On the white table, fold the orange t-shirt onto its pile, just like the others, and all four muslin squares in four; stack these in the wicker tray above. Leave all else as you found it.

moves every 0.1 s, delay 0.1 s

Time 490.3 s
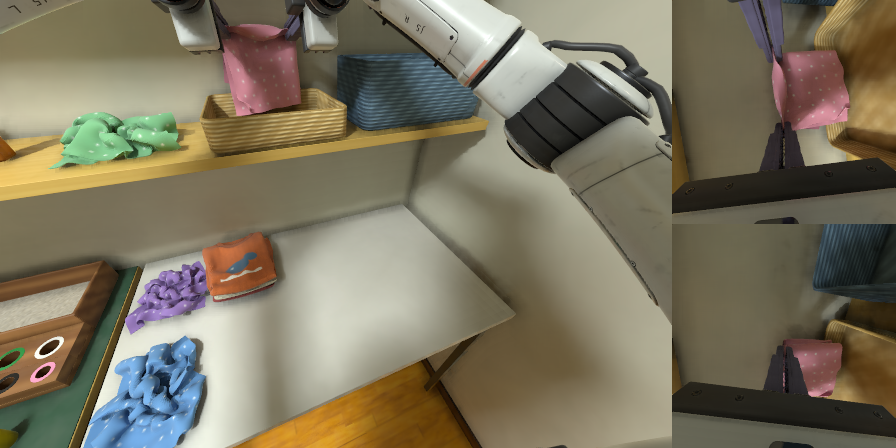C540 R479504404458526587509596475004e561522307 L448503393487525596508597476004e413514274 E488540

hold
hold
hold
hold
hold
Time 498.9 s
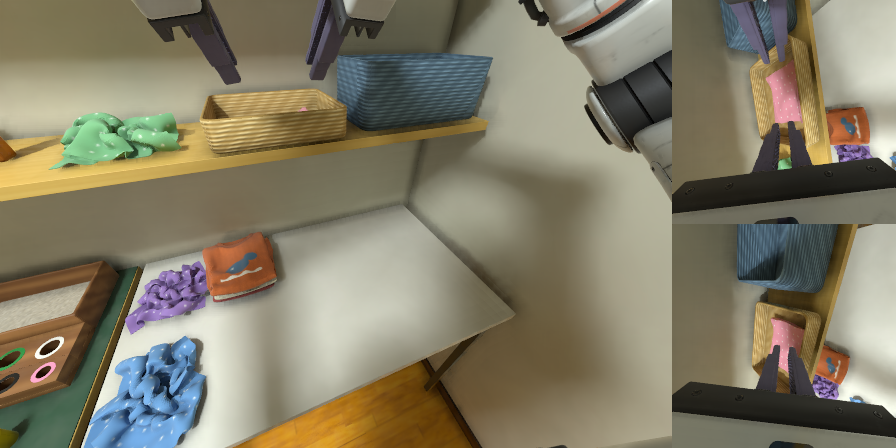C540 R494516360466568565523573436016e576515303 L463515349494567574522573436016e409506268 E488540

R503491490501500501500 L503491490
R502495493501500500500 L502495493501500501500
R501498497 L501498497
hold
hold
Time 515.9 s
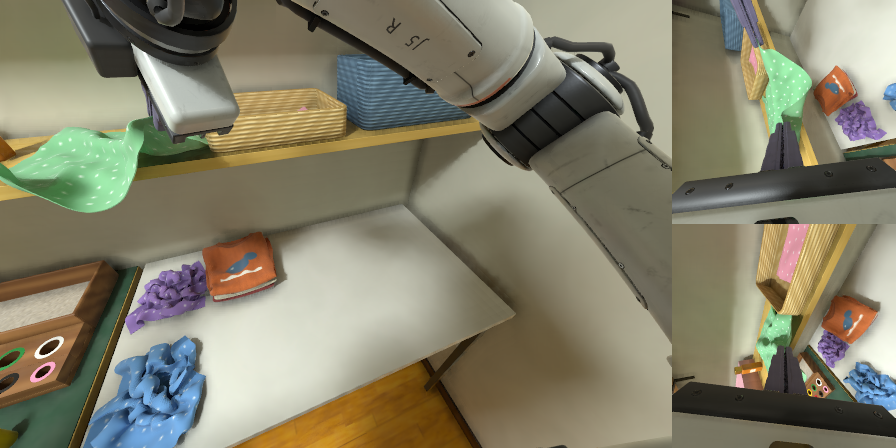C540 R449525323440553560533584458003e553521307 L397525305529550582501585447002e367542194 E488540

R521482493494502496500 L509482488492497497500
R521482493493502495500 L509482488492498497500
R520482492493502495500 L509482487493498497500
R519482492493502496500 L509482486493497496500
R520482492493502496500 L510482486492497496500e502481518
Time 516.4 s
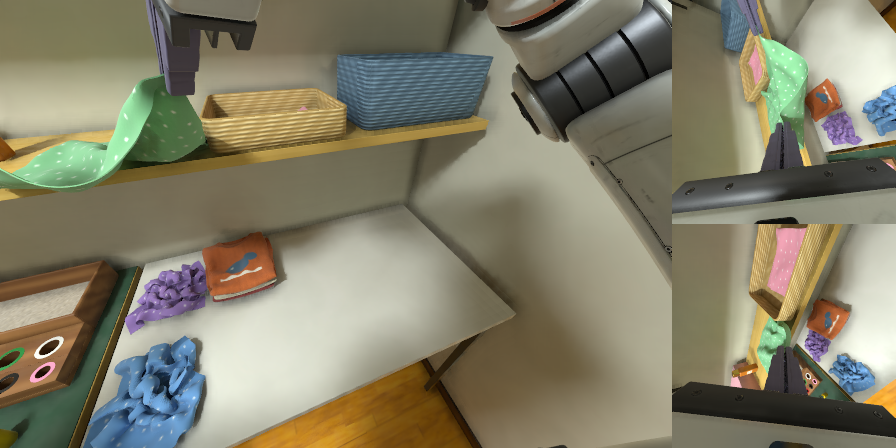C540 R460515318447564555538576448003e555512303 L401516298528559576508577437002e366536205 E488540

R520481493493501495500e507478489 L512481487491497496500e503479519
R519481493492501495500e512472485 L512481486492497496500
R519481493492501495500e513471483 L513481486492497496500
R519480493492501496500e513473481 L513480486492497495500
R519481494493501496500e510475481 L513481487492497495500
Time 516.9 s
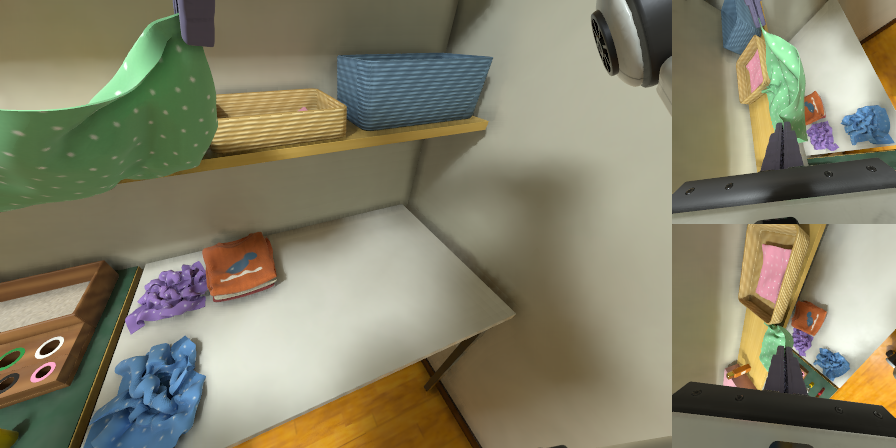C540 R470505314454576546542565437003e560500297 L408506290528568568518566427002e368526215 E488540

R515485496494501497500e506482485 L510485489494497497500
R510489497496501498500e502488490 L507490493496498498500
R505495499e501494495 L504496497
R501499500 L501499499499500499500
hold
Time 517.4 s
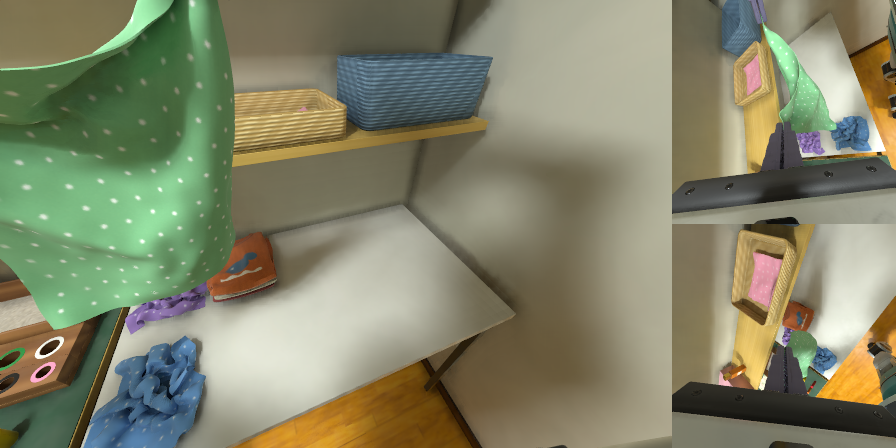C540 R477498312458582539544556430003e563491290 L412499285530573562524557421002e371518220 E488540

hold
hold
hold
hold
hold
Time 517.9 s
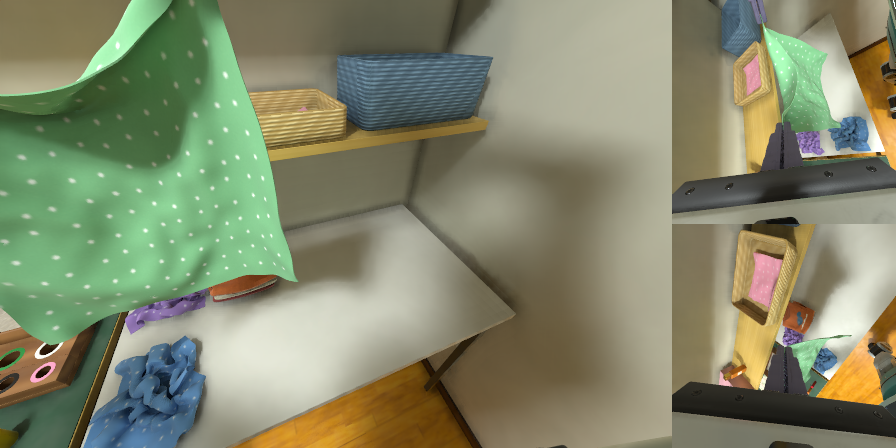C540 R477498312458582540544556430003e563491290 L412499285530573562525556421002e371518220 E488540

hold
hold
hold
hold
hold
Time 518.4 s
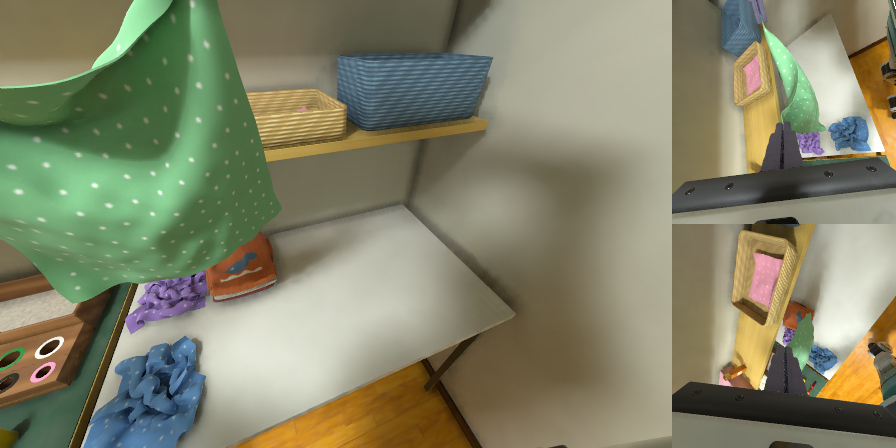C540 R477498312458582540544556430003e563491290 L412499285530573562524556421002e371518220 E488540

hold
hold
hold
hold
hold
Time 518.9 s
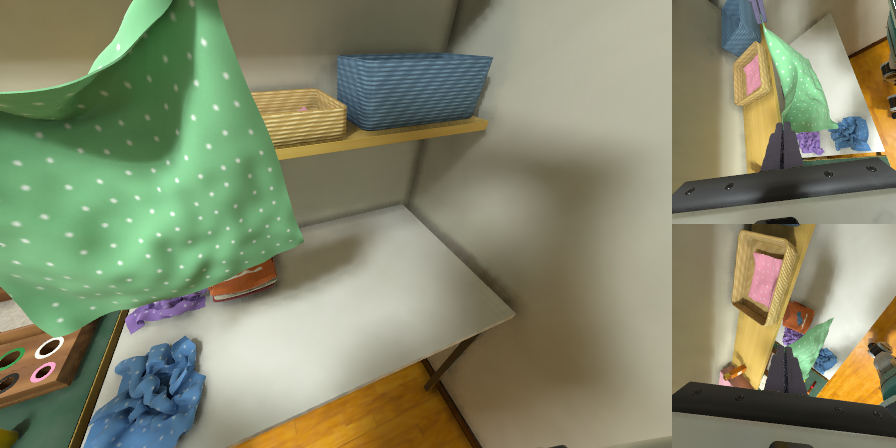C540 R477498312458582540544556430003e563491290 L412499285530573562525556421002e371518220 E488540

hold
hold
hold
hold
hold
